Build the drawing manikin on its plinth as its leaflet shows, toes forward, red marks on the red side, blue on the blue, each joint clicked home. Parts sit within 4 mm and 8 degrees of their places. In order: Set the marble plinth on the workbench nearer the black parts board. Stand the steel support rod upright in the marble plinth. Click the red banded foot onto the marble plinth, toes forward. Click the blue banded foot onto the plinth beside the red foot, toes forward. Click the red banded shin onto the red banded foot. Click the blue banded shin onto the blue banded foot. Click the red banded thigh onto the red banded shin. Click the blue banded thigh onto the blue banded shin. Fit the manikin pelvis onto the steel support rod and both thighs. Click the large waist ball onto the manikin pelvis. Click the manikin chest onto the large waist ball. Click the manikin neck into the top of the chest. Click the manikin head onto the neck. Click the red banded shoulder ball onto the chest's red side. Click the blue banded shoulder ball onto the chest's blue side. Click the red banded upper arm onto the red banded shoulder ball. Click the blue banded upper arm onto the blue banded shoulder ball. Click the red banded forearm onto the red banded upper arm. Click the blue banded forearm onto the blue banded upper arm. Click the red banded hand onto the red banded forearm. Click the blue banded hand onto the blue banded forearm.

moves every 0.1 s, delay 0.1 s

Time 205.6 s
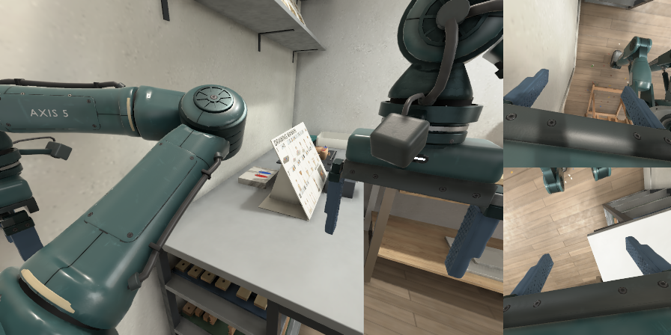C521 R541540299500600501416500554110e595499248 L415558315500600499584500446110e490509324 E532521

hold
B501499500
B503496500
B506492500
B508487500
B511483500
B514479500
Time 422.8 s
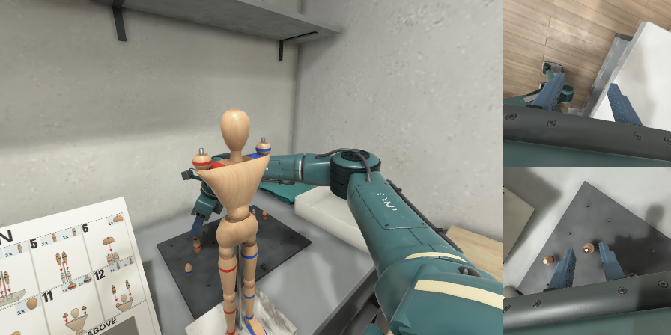C520 R462590379458591504509500600036e553535345 L380590176500600500429500570065e406501237 E460520

hold
R496509500
R493519499
R495527499
R499529500
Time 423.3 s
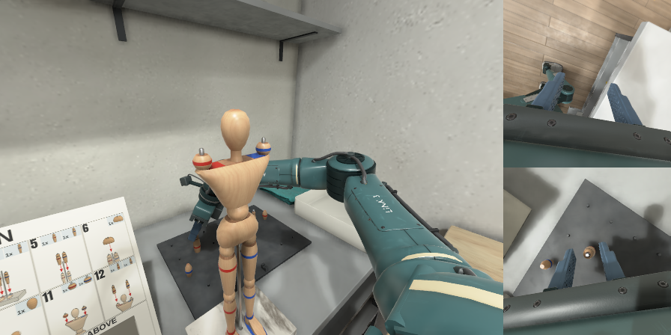C520 R460595379458591504509500600036e551536345 L380590176500600500429500570065e406501237 E460520

R500529500e496507501
R500524500e496506501
R499514500
R500506500
hold
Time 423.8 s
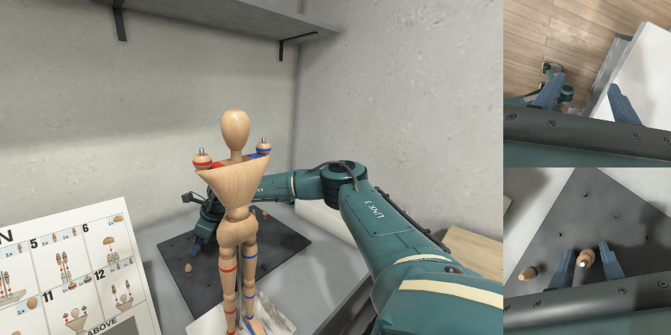C520 R460608379458591504509500600036e550541346 L380590176500600500429500570065e406501237 E460520

R501500500500500500463
hold
hold
hold
hold
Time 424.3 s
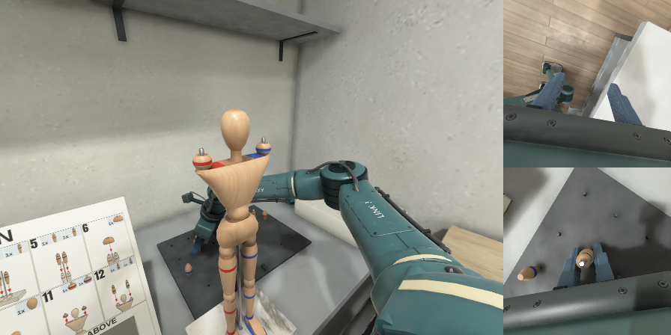C520 R460608379458591504509500600019e550541346 L380590176500600500429500570065e406501237 E460520

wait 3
R500490500
R500477501
R500463500
R500453498
R502448495500498500500
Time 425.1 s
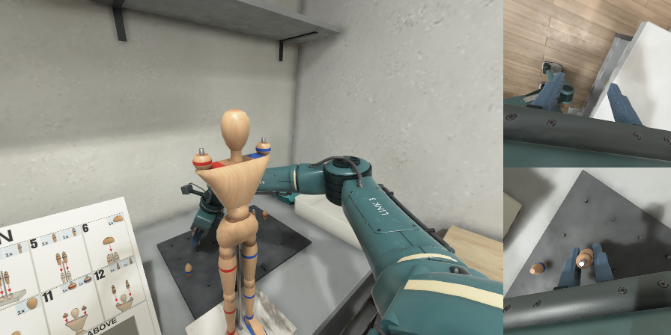C520 R460598379458591504509500600018e551537346 L380590176500600500429500570065e406501237 E460520

R504447492500497500500
R505448488500496500500e507479495
R506448483500495500500e507478494
R508450479500494499500
R510452476500494499500
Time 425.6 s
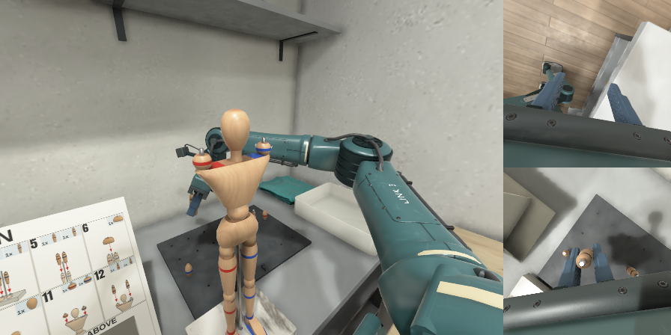C520 R463569373457590502503499600018e555526343 L380590176500600500429500570065e406501237 E460520

R511452474499493500500
R512453473499492500500
R511454472500492500500
R511454472500492500500
R511453472499492500500e502481492
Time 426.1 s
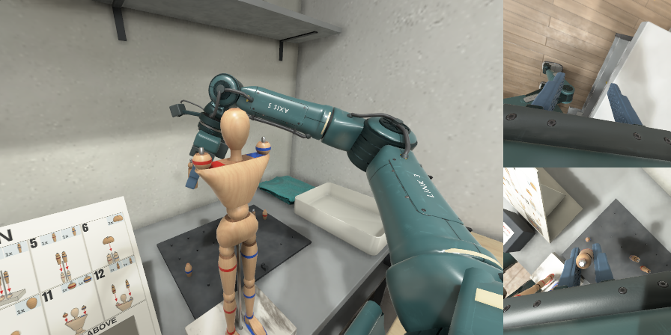C520 R469543359458591497490499599018e560518340 L380590176500600500429500570065e406501237 E460520

R511454473499493499500e500479491
R511454473500493500500
R511454472500492500500
R511455473500493500500
R510461476500494499500
